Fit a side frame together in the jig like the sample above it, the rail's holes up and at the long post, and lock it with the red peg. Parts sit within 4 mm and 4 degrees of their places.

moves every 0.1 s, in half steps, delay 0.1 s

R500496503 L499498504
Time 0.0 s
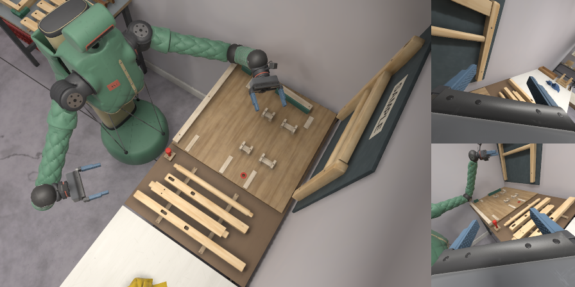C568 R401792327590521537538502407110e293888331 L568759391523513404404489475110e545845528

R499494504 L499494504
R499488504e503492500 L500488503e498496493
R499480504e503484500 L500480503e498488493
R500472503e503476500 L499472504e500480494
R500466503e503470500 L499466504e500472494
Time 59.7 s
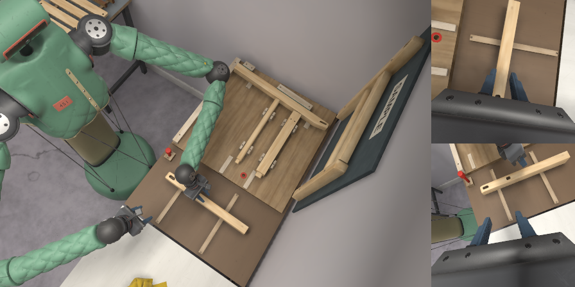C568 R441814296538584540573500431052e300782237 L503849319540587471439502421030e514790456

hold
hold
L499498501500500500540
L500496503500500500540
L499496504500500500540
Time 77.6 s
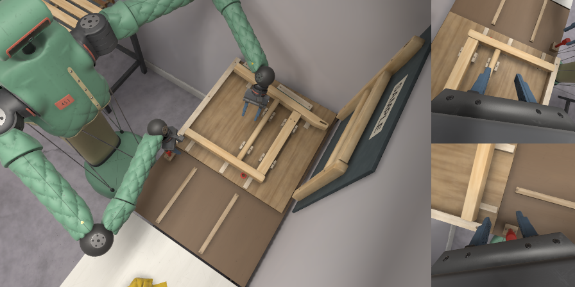C568 R468845381538592496493499400055e399788267 L554814408478584450408500540052e500734540

R450496499502488507500
R466498500501492504500
R480498500
hold
R496498499
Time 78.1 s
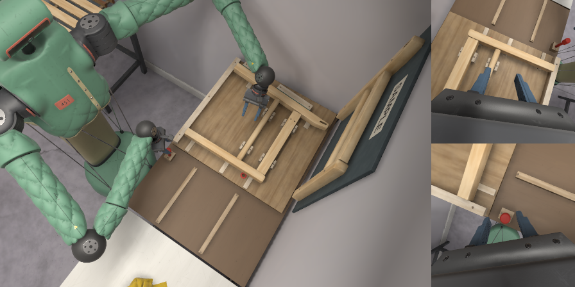C568 R457844381535594501503500400055e394787263 L554814408478584450408500540052e500734539

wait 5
R497500500
hold
hold
hold
R497528500500498500500
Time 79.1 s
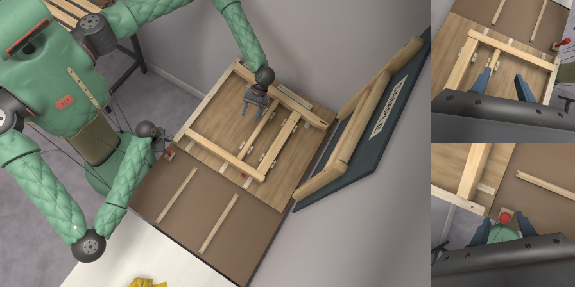C568 R457845381534594501503500400055e394787263 L554814408478584450408500540052e500734539

R497558500e493524507
R497564500
R499554499
R497544500
R497534500500500500460
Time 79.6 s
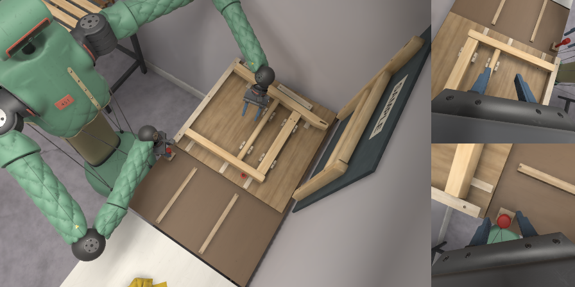C568 R457857381534594501504500400055e391793264 L554814408478584450408500540052e500734539

R497520500500500500460
R497506500500500500460
R497498500500500500466
hold
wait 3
R497476500
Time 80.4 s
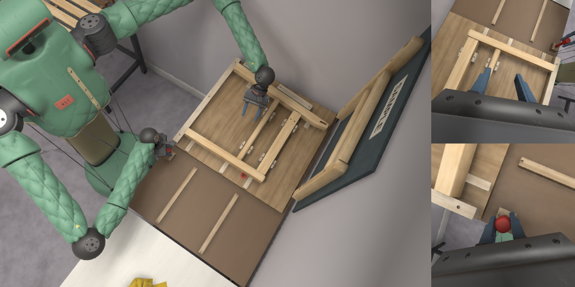C568 R457863381534594501504500400028e390796265 L554814408478584450408500540052e500734539

R497452500e514472494
R499432499e518462493
R500426497e518460493
R517420494e523456494
R539426491e525454497
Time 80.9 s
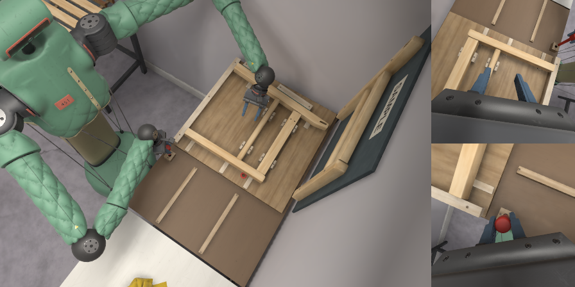C568 R457850381534594501504500400028e393789263 L554814408478584450408500540052e500734539

R569452483e525464502
R590482476e524476510
R599498473e524484512
R600498475e526488517
R599498476e530488521
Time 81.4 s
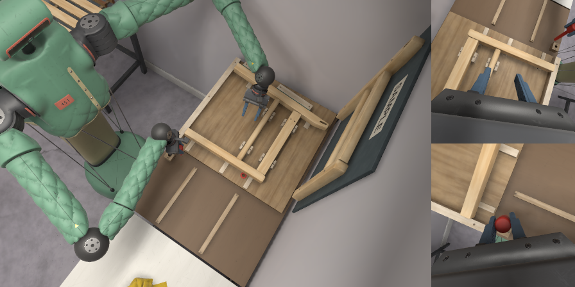C568 R476841376533594501504500400028e399780264 L554814408478584450408500540052e500734539

R600498475e533486524
R600498475
R600496475
R597496475
R600498475
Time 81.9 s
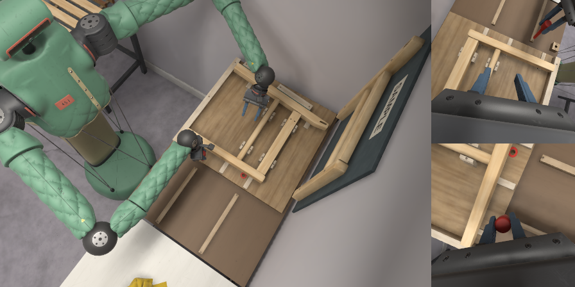C568 R504841368533594501504500400028e407777269 L554814408478584450408500540052e500734540

R599498473
R597498475
R600496475
R597498477e546496556
R582498479e542494552
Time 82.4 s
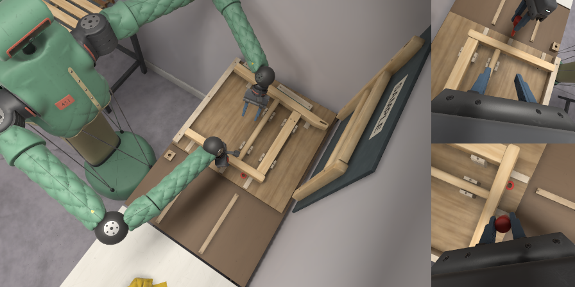C568 R532841361533594501504500400028e417775279 L554814408478584450408500540052e500734540

R565496482
R546496487
R532496492
R517496494
R506496497
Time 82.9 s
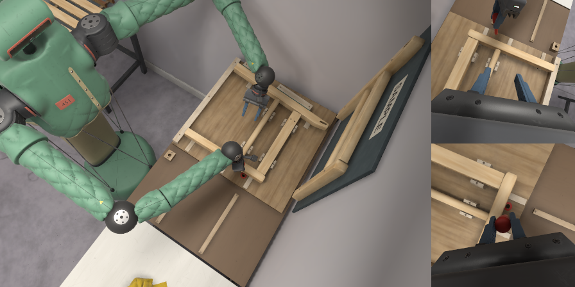C568 R550842356534594501504500400028e424773287 L554814408478584450408500540052e500734540

hold
hold
hold
hold
R497496500
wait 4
R496494499
hold
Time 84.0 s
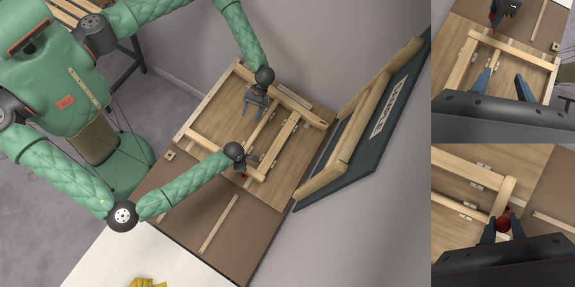C568 R550842356534594501504500400028e424773288 L554814408478584450408500540052e500734540

hold
hold
R517512491
R534528483
R527546487
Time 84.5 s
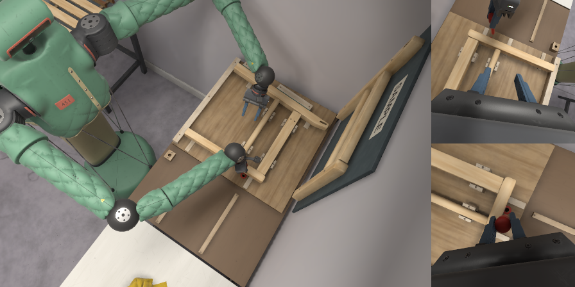C568 R554845354533594501504500400028e426775290 L554814408478584450408500540052e500734540

R508554494
R497556500
R496552499501500499500
R496546499
R494538500
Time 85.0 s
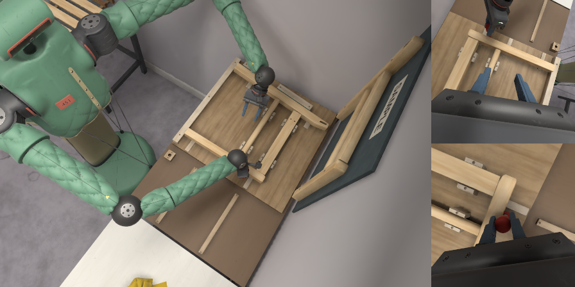C568 R555858353534594502504500400028e426781294 L554814408478584450408500540052e500734540

R497518500
hold
hold
hold
R496496499500500500532
hold
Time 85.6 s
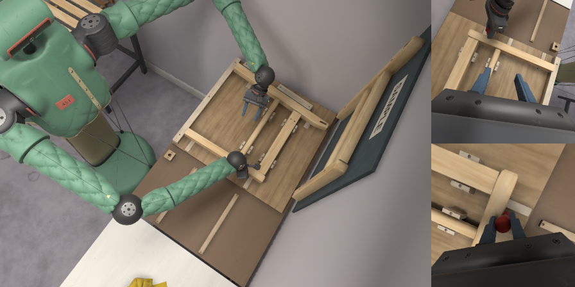C568 R555863354534594502504500400028e426784295 L554814408478584450408500540052e500734540

hold
hold
hold
hold
R497478500
R497446500
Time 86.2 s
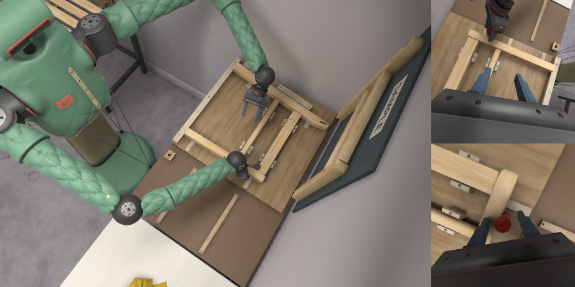C568 R555862354534594502504500400060e426783295 L554814408478584450408500540052e500734540

R496414501
R493396502
R478396512500500500520
R458402526
R447420532
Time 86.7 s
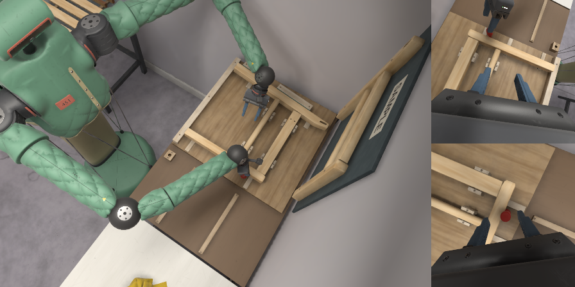C568 R554841355534594502504500400060e425773289 L554814408478584450408500540052e500734540

R448436530
R456456525
R466468520
R478478514
R487486507
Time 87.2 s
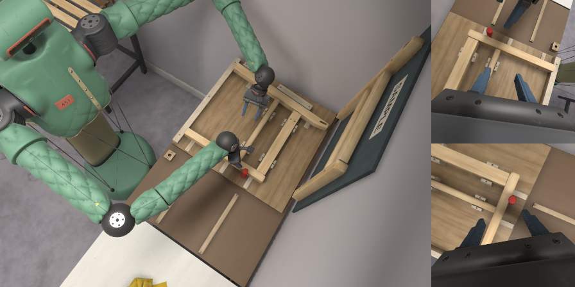C568 R542826362534594501504500400080e423767283 L554814408478584450408500540052e500734540

hold
hold
R496496499
hold
hold
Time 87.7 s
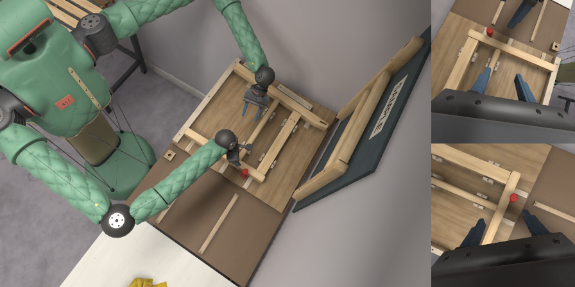C568 R541825363534594502504500400080e423766283 L554814408478584450408500540052e500734540

hold
hold
hold
hold
hold
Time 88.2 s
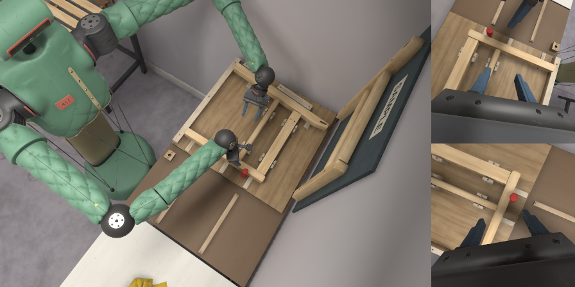C568 R541825363534594502504500400080e423766283 L554814408478584450408500540052e500734540

done
